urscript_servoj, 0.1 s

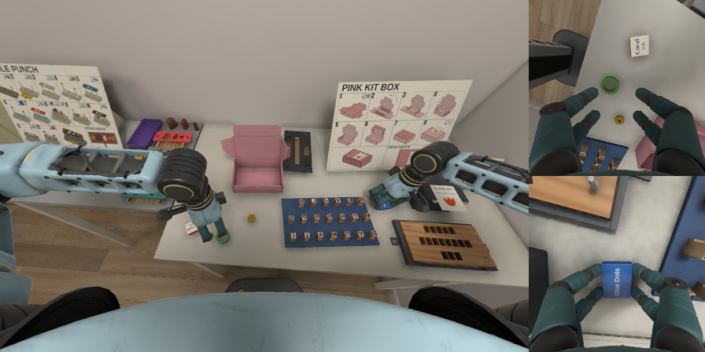R joints 77 83 -99 108 81 -69 -73, 395 -397 15, -1 1 -100, -18 98 1, 35, tips 19 -25 131, 19 26 131, -19 26 131, -19 -26 131. L joints 88 52 -100 141 80 -84 -71, 295 133 97, 0 0 -100, 94 34 0, 48, tips 19 32 131, 19 -32 131, -19 -32 131, -19 32 131. Torso joints 678. Base. Head 0 56. Camera 124 -1 566, 56 0 -83, 0 -100 0
servoj([1.3436, 1.4405, -1.7358, 1.8923, 1.4183, -1.2126, -1.2684]) # right
rq_move(174) # right
set_thumb([0.019, -0.025, 0.131]) # right
set_index([0.019, 0.026, 0.131]) # right
set_middle([-0.019, 0.026, 0.131]) # right
set_ring([-0.019, -0.026, 0.131]) # right
servoj([1.5398, 0.9061, -1.7442, 2.4533, 1.4043, -1.4616, -1.2335]) # left
rq_move(145) # left
set_thumb([0.019, 0.032, 0.131]) # left
set_index([0.019, -0.032, 0.131]) # left
set_middle([-0.019, -0.032, 0.131]) # left
set_ring([-0.019, 0.032, 0.131]) # left
set_torso([0.678])
set_base([0.000, 0.000, 0.0000])
set_head([-0.0010, 0.9757])

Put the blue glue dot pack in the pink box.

servoj([1.3862, 1.4770, -1.6934, 1.9332, 1.4485, -1.2923, -1.2757]) # right
rq_move(210) # right
set_thumb([0.019, -0.017, 0.128]) # right
set_index([0.019, 0.013, 0.127]) # right
set_middle([-0.019, 0.013, 0.127]) # right
set_ring([-0.019, -0.013, 0.127]) # right
servoj([1.5397, 0.9068, -1.7444, 2.4545, 1.4037, -1.4615, -1.2330]) # left
rq_move(144) # left
set_thumb([0.019, 0.032, 0.130]) # left
set_index([0.019, -0.033, 0.131]) # left
set_middle([-0.019, -0.033, 0.131]) # left
set_head([-0.0010, 0.9738])
